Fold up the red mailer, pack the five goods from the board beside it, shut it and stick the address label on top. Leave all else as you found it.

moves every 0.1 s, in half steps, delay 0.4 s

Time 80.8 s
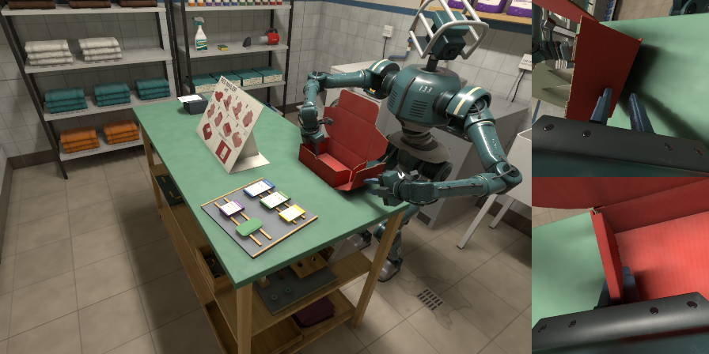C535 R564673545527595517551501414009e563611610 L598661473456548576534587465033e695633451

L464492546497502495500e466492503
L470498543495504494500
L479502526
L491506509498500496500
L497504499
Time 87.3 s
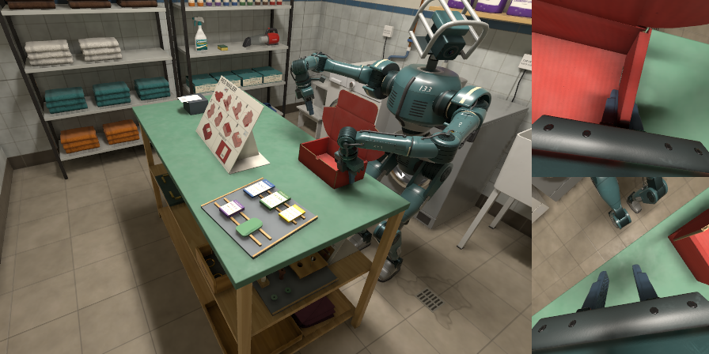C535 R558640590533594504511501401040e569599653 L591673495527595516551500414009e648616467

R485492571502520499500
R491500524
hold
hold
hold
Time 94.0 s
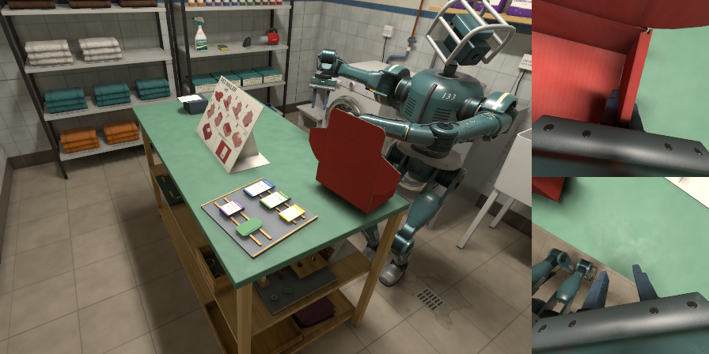C535 R565631575491596474404498526040e593605653 L569666498476595481435499576009e652611473

B500539540
B500538539
B500537539
B500536537
B501534535
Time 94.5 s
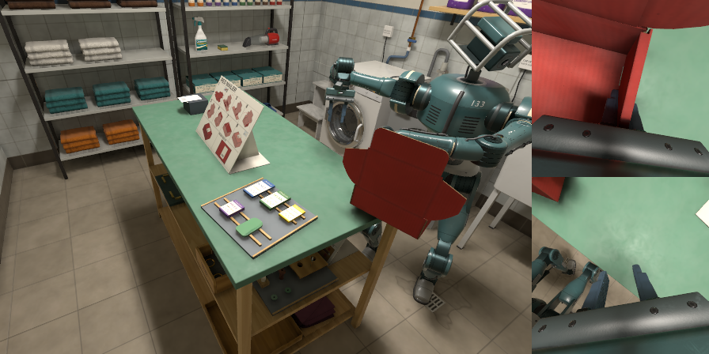C535 R580631538495596473401498511040e594605622 L596666463479595477424499565009e679611453

B501532533
B500530531
B500527527
B500523524
B501520521
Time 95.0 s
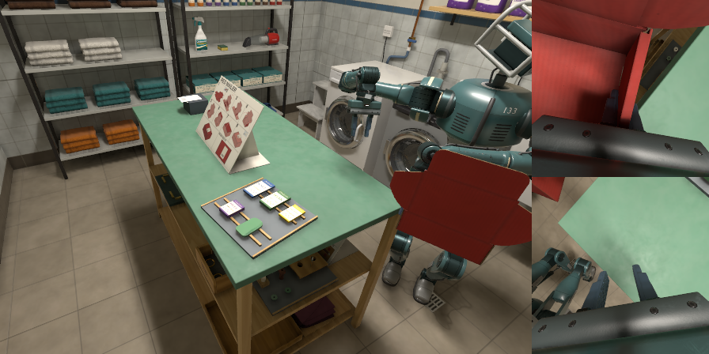C535 R597631507499596473400498497040e600605593 L624666435482595474416499554009e708611438

B501516517
B501513513
B500509509
B500505505
B501502500
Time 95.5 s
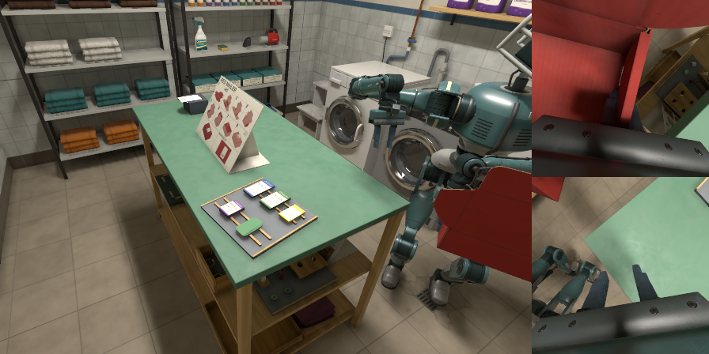C535 R612631488502596473401498487040e606605573 L646666419485595473411499545009e729611430

L498500501499500498500 B506504495
B512508489
B519513484
B525518479
B531522474
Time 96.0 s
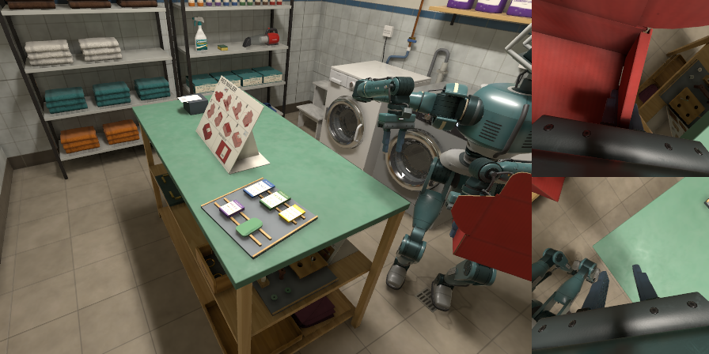C535 R617631482502596473401498484040e608605567 L653666414486595472410499543009e735611427

B536526469
B540529465
B544531462
B547532459
B550534457
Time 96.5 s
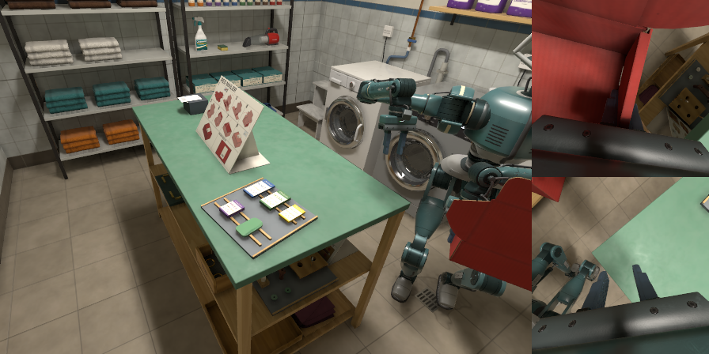C535 R617631477501596473400498490040e614605563 L648666407484595473413499548009e731611415

B552535455
B552536455
B552535455
B551535456
B550534458
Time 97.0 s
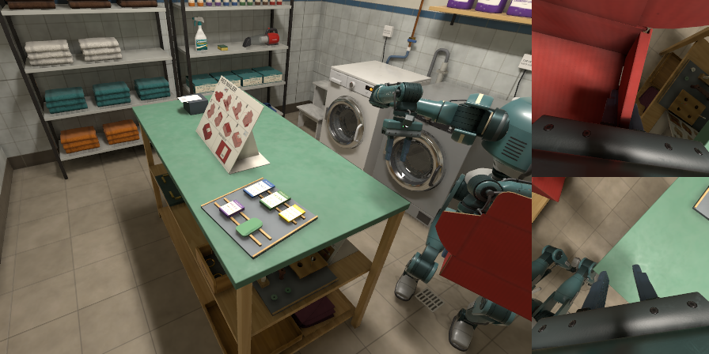C535 R615631467497596473400498503040e624605551 L637666394481595475419499559009e719611388

B547532460
B543530463
B538527466
B534524470
B529520475
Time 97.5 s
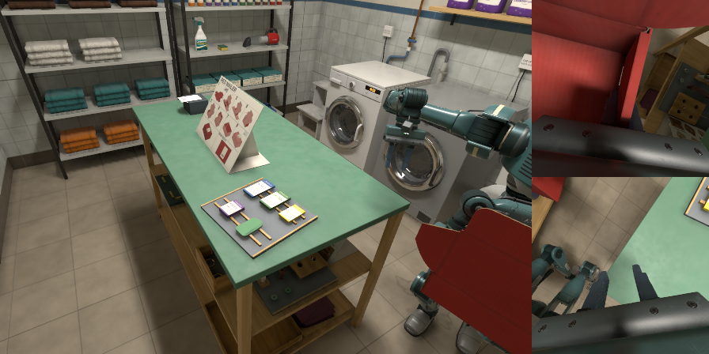C535 R611631455493596474402498520040e634605536 L620666379477595479430499572009e700611359

B523517480
B517512485
B510508490
B505503496
B503501499
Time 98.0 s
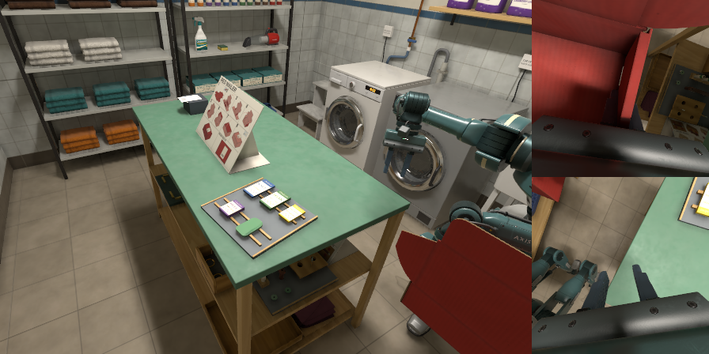C535 R606631445489596475406498533040e639605524 L605666368475595482441499581009e684611341

B506502498
B511504496
B517506494
L499500498 B522508493
B527510491
